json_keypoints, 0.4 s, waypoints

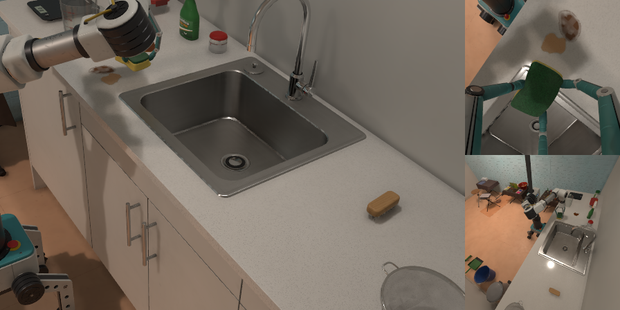R 508 -135 1029, 0 0 -100, 98 19 0, 65, tips 0 -39 200, 33 21 200, -33 20 200. Base. Camera -216 -1502 1852, 50 62 -60, 81 -58 8
{"arm": {"points": [508.1, -135.1, 1148.9, 466.7, -143.0, 1028.8, 550.1, -127.2, 1029.0], "thumb": [0.0, -38.8, 199.6], "index": [33.2, 20.5, 200.2], "middle": [-33.1, 20.3, 200.1]}, "base": [0.0, 0.0, 0.000]}

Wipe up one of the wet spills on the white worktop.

{"arm": {"points": [509.3, -120.0, 1137.8, 475.6, -126.6, 1017.6, 544.2, -113.6, 1017.9], "thumb": [0.0, -33.9, 198.9], "index": [29.2, 17.0, 199.7], "middle": [-28.2, 15.9, 198.6]}, "base": [0.0, -0.4, 0.000]}
